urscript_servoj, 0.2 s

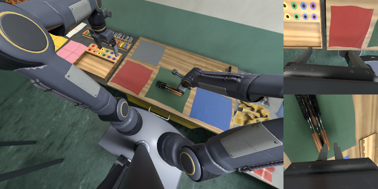R joints -33 31 -3 119 -51 30 -13, 427 -42 893, 35 4 -93, 93 -11 35, 18. L joints 23 -3 -2 97 -19 78 -23, 326 428 1054, 0 0 -100, 0 -100 0, 110. Torso joints 474. Base. Head 30 66. Camera 23 31 1464, 35 20 -91, 50 -87 0
servoj([-0.5691, 0.5383, -0.0525, 2.0717, -0.8969, 0.5306, -0.2223]) # right
rq_move(213) # right
servoj([0.4100, -0.0546, -0.0304, 1.6963, -0.3237, 1.3581, -0.3941]) # left
rq_move(0) # left
set_torso([0.474])
set_base([0.000, 0.000, 0.0000])
set_head([0.5187, 1.1540])

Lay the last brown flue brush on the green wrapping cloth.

servoj([-0.4564, 0.5395, -0.0577, 1.9958, -0.8084, 0.5598, -0.2717]) # right
